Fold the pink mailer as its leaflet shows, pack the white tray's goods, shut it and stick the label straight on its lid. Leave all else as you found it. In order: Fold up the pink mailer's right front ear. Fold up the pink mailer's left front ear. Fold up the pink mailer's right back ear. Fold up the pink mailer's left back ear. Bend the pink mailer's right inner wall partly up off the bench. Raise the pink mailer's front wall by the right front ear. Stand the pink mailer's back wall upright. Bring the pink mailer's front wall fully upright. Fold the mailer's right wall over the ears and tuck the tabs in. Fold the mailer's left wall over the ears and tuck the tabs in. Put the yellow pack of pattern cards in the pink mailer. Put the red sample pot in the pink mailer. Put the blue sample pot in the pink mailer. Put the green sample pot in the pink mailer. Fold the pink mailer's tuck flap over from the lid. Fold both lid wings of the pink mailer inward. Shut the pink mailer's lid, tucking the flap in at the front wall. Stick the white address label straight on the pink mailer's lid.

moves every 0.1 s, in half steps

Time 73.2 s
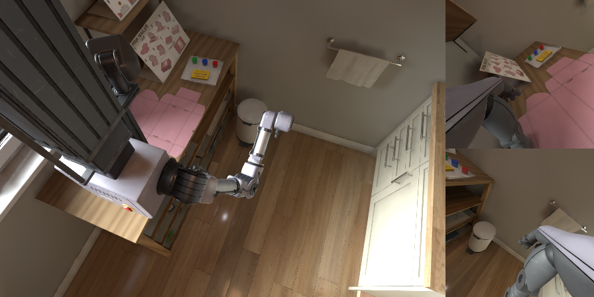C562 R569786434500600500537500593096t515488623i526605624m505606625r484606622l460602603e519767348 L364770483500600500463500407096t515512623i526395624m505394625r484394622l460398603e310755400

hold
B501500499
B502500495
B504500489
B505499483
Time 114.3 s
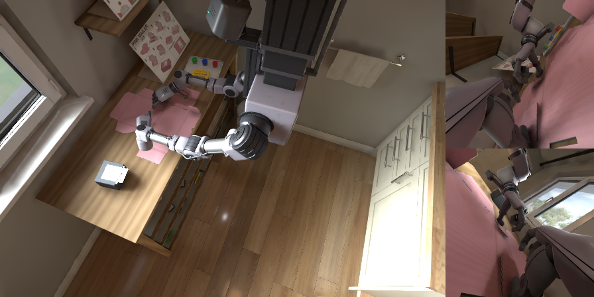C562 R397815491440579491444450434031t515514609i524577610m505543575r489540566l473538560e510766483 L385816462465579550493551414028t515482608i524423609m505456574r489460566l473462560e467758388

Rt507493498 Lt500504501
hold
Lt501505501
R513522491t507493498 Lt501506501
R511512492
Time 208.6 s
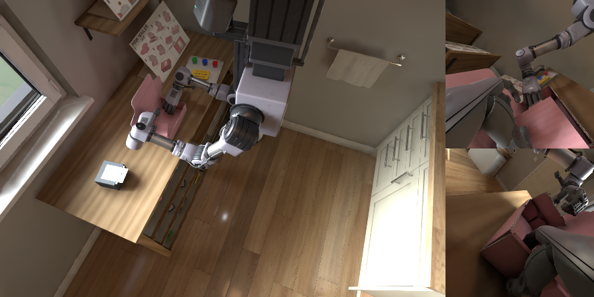C562 R422817486471596502468492406050t515514624i523580626m505579625r486580622l465580610e514776477 L408790448509586551485551416030t516484608i524422610m505457574r489460566l473462560e474772384

Ri500504500 L501496494
L491488464497500501500
L485482444
L481470438496500500500
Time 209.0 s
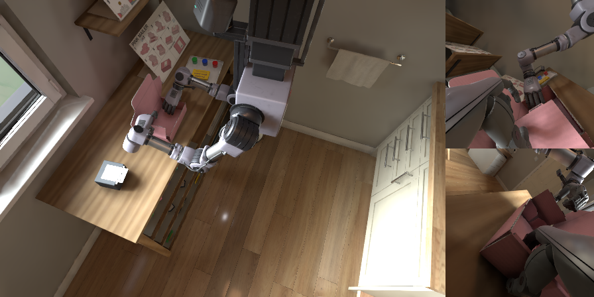C562 R422817486471596502468492406050t515514624i523580625m505579625r486580622l465580610e514776477 L406787440509587549485550415030t515484608i524422610m505457574r489460566l473462560e472771379

Rt502504501 L482460440495500502500
L487464454495500502500t500501501
Ri500503501 L491476467
L497488483498500499500t501500500
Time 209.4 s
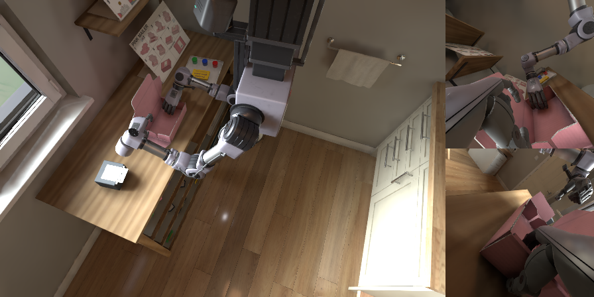C562 R422817486471596503468493406050t515515625i523580625m505579625r486580622l465580610e514776477 L403780431508588547484547413031t515485609i524422610m505457574r489460566l473462560e468769371

Lt500500499
L502502496
Rt502503500
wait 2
Ri500502501 Lt500500501i500499501
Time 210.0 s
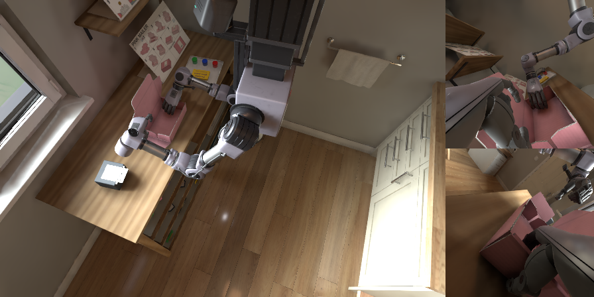C562 R422817486471596502468493406050t515514625i523580626m505579625r486580622l465580610e514776477 L403780431508588546485547413030t515485608i524422610m505457574r489460566l473462560e468769370

Lt500504508i500494509m500499512r500501505l500501501
Ri500502500 Lt500513514i501483514m500488532r500498526l501502514
Rt502503499 Lt500523513i502478512m500461546r498471551l499490538
Lt500522506i501483505m500441536r496443549l492457546
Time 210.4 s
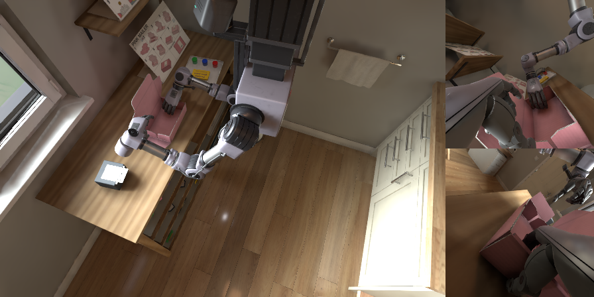C562 R422817486471596502468493406050t515514624i523580625m505579625r486580622l465580610e514776477 L403780431508588546485547413071t515503623i525400625m505434617r488448608l473461589e468769370

Lt500514501m500458518r495443527l487437527
Rt502504500 Li500496499m500476502r497461504l490451506
Lt500502500m500489500r498482498
Ll499493497
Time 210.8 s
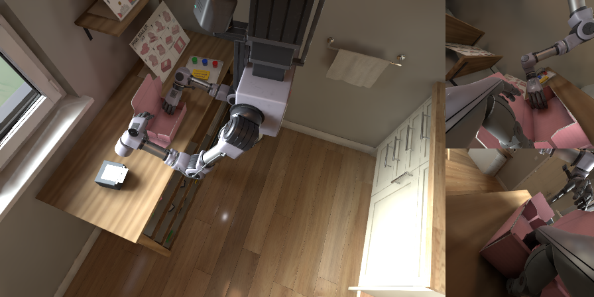C562 R422817486471596502468492406050t515514624i523580625m505579625r486580622l465580610e514776477 L403780431508588546485547413096t515512623i526395624m505396625r484395622l461403606e468769370

Ll499495497
L502500496t500498501i499506501m500503500r500502500l500499500
L501500489t500495501i499510501m500507499r501506500l501504502
Ri500502501 L498502481501500503500t500492501i499511501m500510500r501509500l502507504
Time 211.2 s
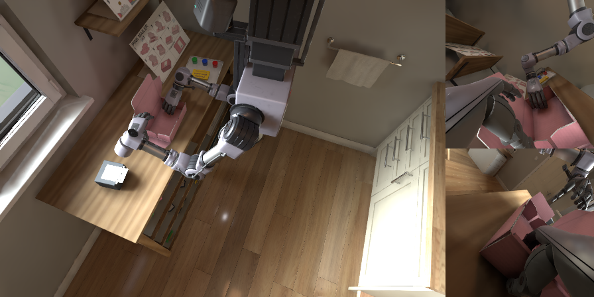C562 R422817486471596502468492406050t515514624i523580625m505579625r486580622l465580610e514776477 L402779430508588546484547413094t515510624i525403625m505399625r484398622l461403606e467769370

Rt502504501 L493504468503498508500t500490501i499510500m500511500r501510500
L492506456505498509500t500488500i499510500m500511500r501511500l501506502
L490512446506498510500t500492500i499511500m500511500r501511500l501507502
Rt502504500 L488518446508496511500i499511500m500511500r501511500l502508502
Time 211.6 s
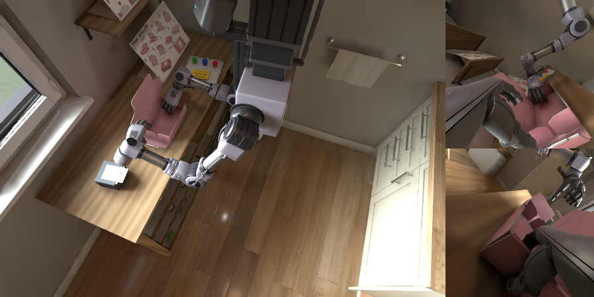C562 R422817486471596502468493406050t515514625i523580626m505579625r486580622l465580610e514776477 L400781421500586550482550415067t515496625i524416625m505413625r486412622l463411609e468769360

L488522447511496510500t500498498i500505500m500511500r501510500l502508501
L487524449514498509500t500495500i500505500m500505500r500505500l501506500
L487528449514496509500t500491500m500504500r500505500l501505500
Ri500501501 L488532450514496509500t500494500l501504500
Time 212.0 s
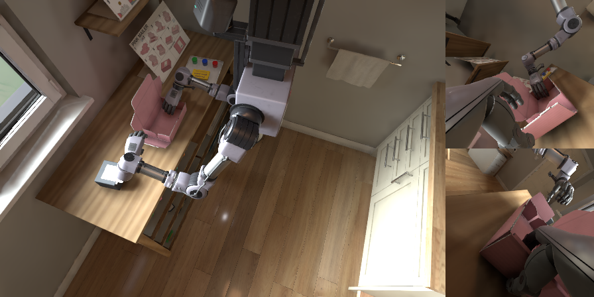C562 R422817486471596502468493406050t515514625i523580626m505579625r486580622l465580610e514776477 L397786411494582557481556419056t515492624i523422625m505421625r486420622l465419609e470768348

L489536455514496507500t500495500m500502500
Ri500501500 L488540456513496506500t500495500
L491542463513498506500t500496500i500502500m500501500
L493544472511498505500t501488499i499507499m500503499
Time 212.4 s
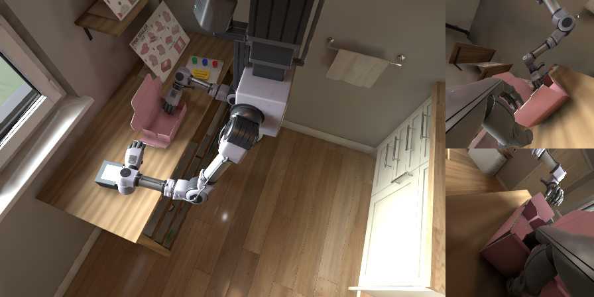C562 R422817486471596503468493406050t515514625i523580625m505579625r486580622l465580610e514776477 L393795402488574566480564426047t515485624i523424625m505423625r486422622l465422609e470766342

L495548482507498503500t500498500i500500499m500500501
L499544493505498503500i500498500m500499500
L503534499
L503520499
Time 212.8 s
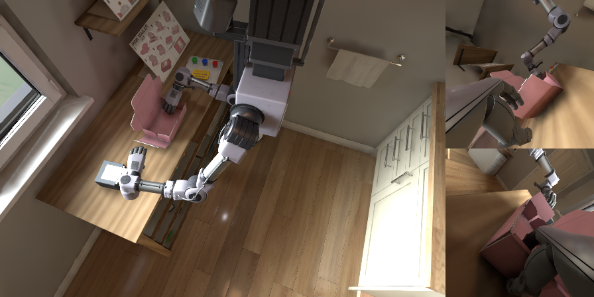C562 R422817486471596503468493406050t515514625i523580625m505579625r486580622l465580610e514776477 L393803401486571569480566428045t515483624i523423625m505423625r486422622l465422609e469766343

L503510499t500501500
hold
hold
L501500498
Ri500500501 L503504504
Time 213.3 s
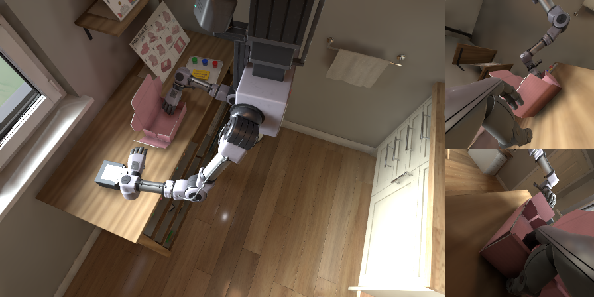C562 R422817486471596503468493406050t515514625i523580625m505579625r486580622l465580610e514776477 L393804401486571569480566428046t515483624i523423625m505423625r486422622l465422609e469766344

L506506512
L509506522499500502500
L511502528497500501500
Rt502504499 L514490536495502502500
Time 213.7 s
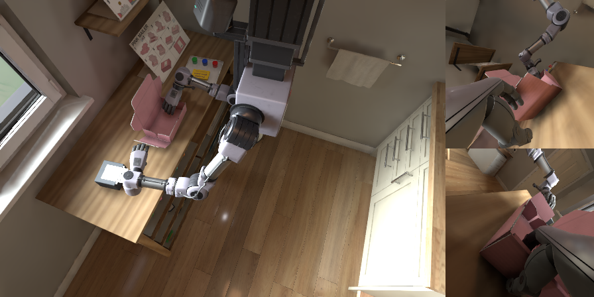C562 R422817486471596502468492406050t515514625i523579626m505579625r486580622l465580610e514776477 L395804407486572568479565427046t515483624i523423625m505423625r486422622l465422609e471768347

L516478541492502503500
L517476544490500502500
Rt502505500 L519478549491500500500
L520482550492502503500
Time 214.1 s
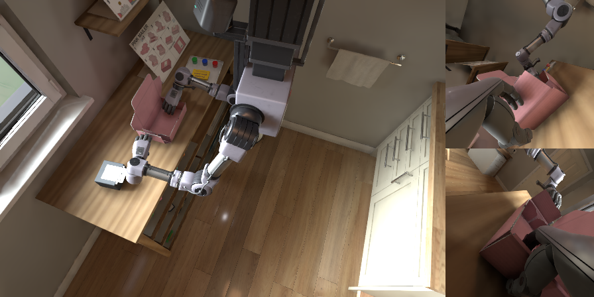C562 R422817486471596502468492406051t515513624i523579626m505579625r486580622l465580610e514776477 L398800416485576563478560423046t515483624i523423625m505423625r486422622l465422609e475771352

L519486549491502505500
Rt502505500i500501500 L517494548489502504500
Rt502506500 L516504545488502503500
L515510538485502504500i500499500
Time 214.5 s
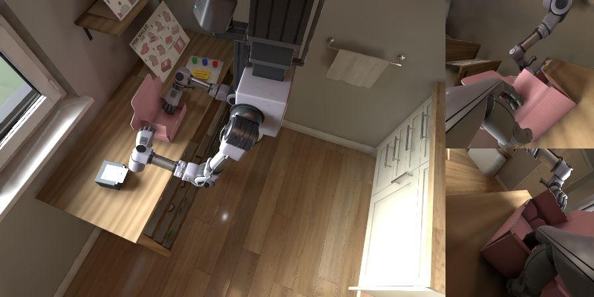C562 R422817486471596502468492406050t515514624i523579625m505579625r486580622l465580610e514776477 L401799428483581557474552418045t515483624i523424625m505423625r486422622l465422609e478774362

L513512533483504503500
L510512529479504501500
L510514529478504500500i500497501
L512520530478504500500i500495501
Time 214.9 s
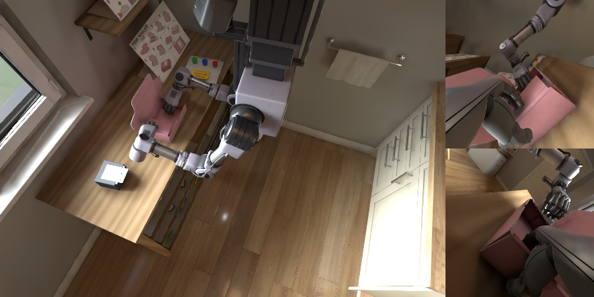C562 R422817486471596502468493406050t515514624i523579625m505579625r486580622l465580610e514776477 L403800434484588545471539413045t515483624i523425625m505423625r486422622l465422609e479775373

L513528528478502500500i501494501
Rt502506500i500501501 L510538525472502502500
L509546522470502503500i500499501
L510548516474502503500
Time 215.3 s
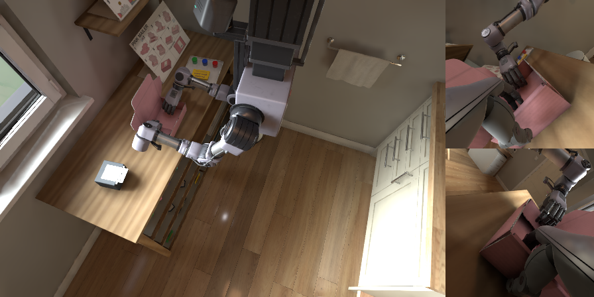C562 R422817486471596502468492406050t515515624i523580625m505579625r486580622l465580610e514776477 L405809440483595528469522407048t515483624i524419626m505422625r486422622l465422609e480774387

L506548505480500504500i500502500
L504540500i500503500
L504526500495500502500i500503499
Li500503500
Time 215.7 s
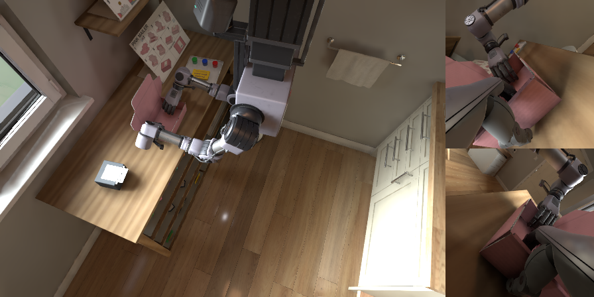C562 R422817486471596502468492406050t515514624i523580626m505579625r486580622l465580610e514776477 L405816440481596521469514406047t515484624i523421626m505422625r486422622l465422609e482773391

L502506496i500503500
Li500503500
hold
Rt502506500
Lt500499500m500501500r500502500l500502500
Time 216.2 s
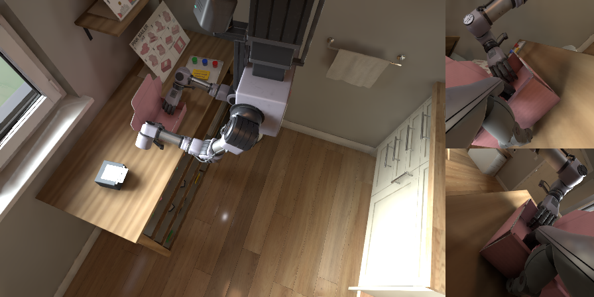C562 R422817486471596502468492406050t515514624i523580626m505579625r486580622l465580610e514776477 L405816440481596521469514406046t515484624i523422626m505422625r486422622l465422609e482773392

R505524494i500500501 Lt500495500i500501500m500504500r500505500l501505500
L501502494m500504500r500505500
R505526494 L502502492t500496500m500505500r500505500l501505500
Ri500500499 L500500491t500496500m500499500r500505500l501505500
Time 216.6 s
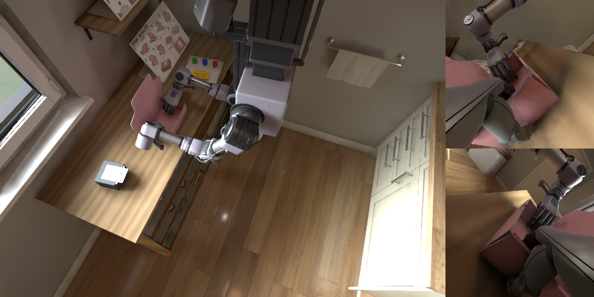C562 R422817486471596502468492406050t515514624i523579626m505579625r486580622l465580610e514776477 L405816440481596521469514406040t515479624i523422626m505425625r487428622l467428609e482773391

Ri500500499 L500500491503500499500r500506500l501505500
L500500491t500497500r500501500l501505500
Ri500499501 L500500491503498499500t500496500l501505500
Rt502505500 L500498491504498497500l501505500
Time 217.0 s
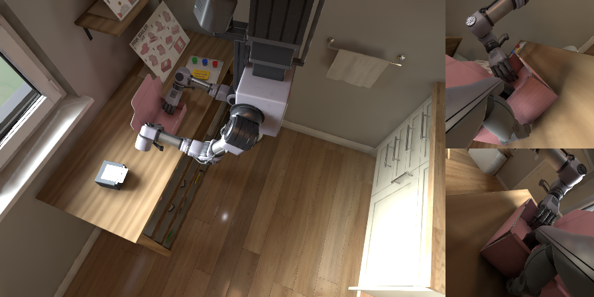C562 R422817486471596503468493406050t515515624i524580625m505579625r486580622l465580610e514776477 L405816439482596522469516406037t515475624i523423626m505423625r487427623l468433609e481774390

Ri500498501 L500500491504500497500t500496500l500501500
L498500490503500499500t500496500
L499498488
L501498489502500501500t500496500
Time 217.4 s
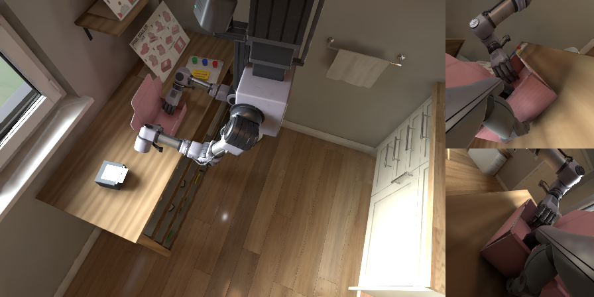C562 R422817486471596502468493406050t515514624i523580625m505579625r486580622l465580610e514776477 L405815438483595524469518407032t515470624i523423626m505423625r487427622l468432610e481774388

L500500491l500501500
L500502491t500497500
L500500491t500497500r500502499
Ri500498501 L501500489498498499500t500497500
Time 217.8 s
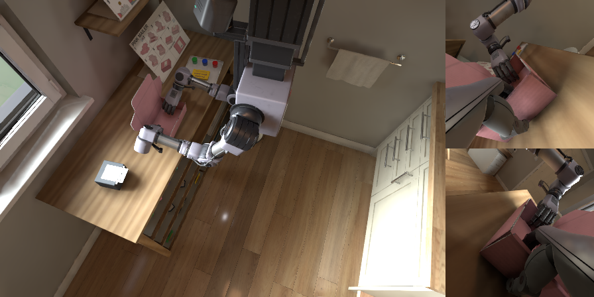C562 R422817486471596502468493406050t515514624i523580625m505579625r486580622l465580610e514776477 L404815437482595525469519407029t515467624i523423626m505423625r487427622l467431610e480774387

Lt500497500l500501499
L500502491497500501500t500496500r500501500
hold
L501500494t500496500l500501500
Lt500500499i500501500l500499500
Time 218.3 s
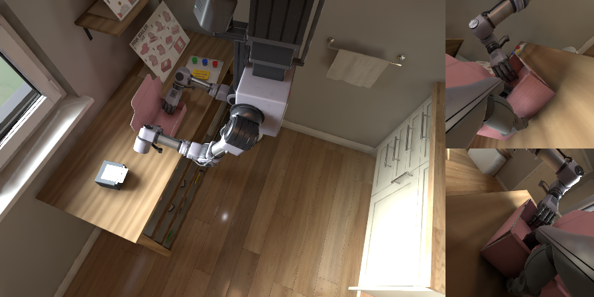C562 R422817486471596502468492406050t515514624i523580626m505579625r486580622l465580610e514776477 L404815436482596523469517407026t515464625i523423626m505423625r487426622l467429609e480774387

Ri500498500 Lt501488495i499508498m500504499r500503499
Lt503476489i499515497m500507498r500505499
Lt504469485i499519496m500510498r501507498l500502500
Lt504471485m500509498l500503500
Lt504472486
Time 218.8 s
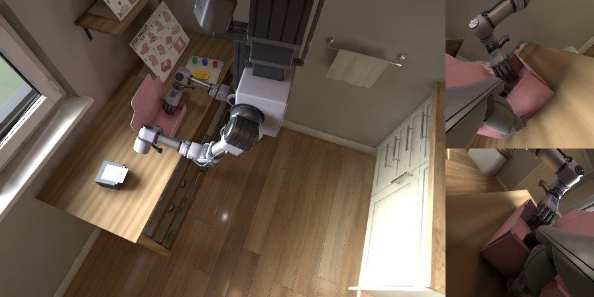C562 R422817486471596502468492406050t515514624i523580625m505579625r486580622l465580610e514776477 L404815436482596523469517406019t515460623i523426625m505426625r487427622l467429609e480774387

Ll500502500
Li499515496m500507498
L500500496t504472486i499515496m500507498l500503500
Ri500498500 L501498494
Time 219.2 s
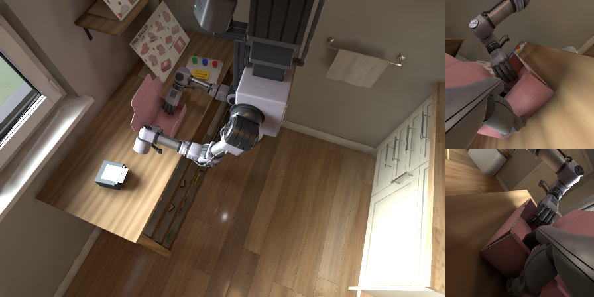C562 R422817486471596502468492406050t515514624i523579625m505579625r486580622l465580610e514776477 L404815436482596524469517407016t515459623i523428625m505428624r487428621l467430609e480774387

Rt502506500 L501498494
Ri500497500 L501496494t504473486l500504500
hold
L500498496
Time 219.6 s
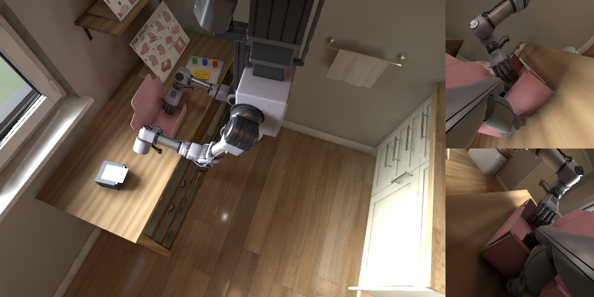C562 R422817486471596502468492406050t515514624i523580625m505579625r486580622l465580610e514776477 L404815435482596524469517407013t515457623i523429624m505429624r487429621l467430609e480774386

Rt502507500
hold
hold
Li499514497m500506499r500505499l500504499
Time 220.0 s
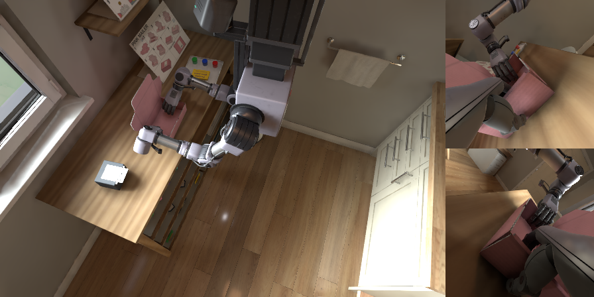C562 R422817486471596502468493406050t515514625i523580625m505579625r486580622l465580610e514776477 L404815435482596523469517407013t515457622i523430624m505429624r487429621l467430609e480774386

Lt504475487l500504499
Ll500504500
L500498496t504474487l500504500
Lm500506499l500504500
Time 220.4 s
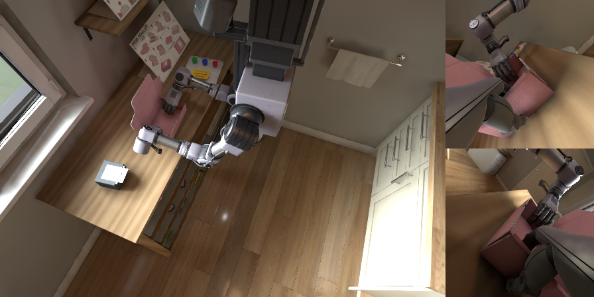C562 R422817486471596503468493406050t515514625i523580625m505579625r486580622l465580610e514776477 L404815435482596523469517407011t515457623i522431625m505430624r487430621l467431609e480774386

Ri500496501 L501496494m500506498l500504500
L499496493i499513496m500506498l500505499
Lt504474487m500506498r500504499l500505499
R506526496t503507499 Li499512497r500504499l500505499
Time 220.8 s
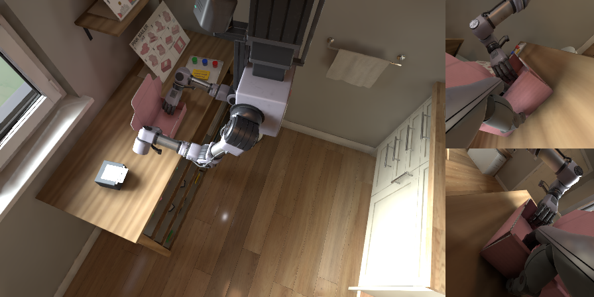C562 R422817486471596502468492406050t515514625i523579626m505579625r486580622l465580610e514776477 L403815434482596523469517407004t515453622i522434624m505433624r487432621l467431609e480774386

Lt504477488r500504499l500505500
Lm500505499l499505500
Ll499505500
Lt504476488i499511497l499506499
Ri500497500 Lm500505498l499506499
Rt503507500 L503498499504496502500t503481491i500508498m500504499r500503500l499502500
